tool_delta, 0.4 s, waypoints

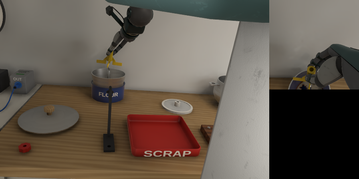R -76 192 864, -57 80 18, 30 0 95, 14, tips 15 32 124, 24 59 126, 6 61 125. Camera 384, 3 37 93, 100 -9 0

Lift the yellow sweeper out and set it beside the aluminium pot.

R502499464498501503486t501517495i498491497m500493497
